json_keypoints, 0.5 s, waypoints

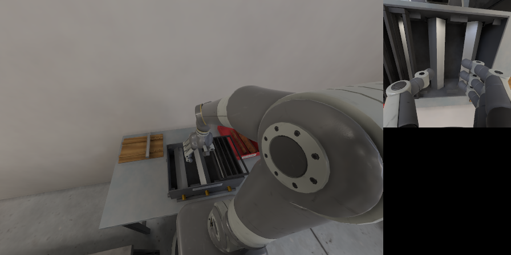R 388 44 190, 0 10 -100, 1 99 10, 61, tips 0 -43 175, 30 41 178, 0 41 178, -30 41 178. Base. Camera 19 142 788, 68 -12 -72, -18 -98 0
{"arm": {"points": [387.9, 32.5, 309.6, 387.4, 4.3, 186.2, 388.1, 84.5, 194.3], "thumb": [0.0, -43.0, 175.4], "index": [30.3, 41.2, 178.0], "middle": [0.0, 40.9, 178.0], "ring": [-30.3, 40.7, 178.2]}, "base": [0.0, 0.0, 0.000]}

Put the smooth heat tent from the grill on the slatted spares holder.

{"arm": {"points": [387.6, 117.9, 275.7, 387.9, 94.4, 151.1, 387.9, 175.0, 162.6], "thumb": [0.0, -43.9, 175.5], "index": [30.3, 41.4, 177.9], "middle": [0.0, 41.1, 177.9], "ring": [-30.3, 40.9, 178.2]}, "base": [-0.1, 0.0, 0.000]}
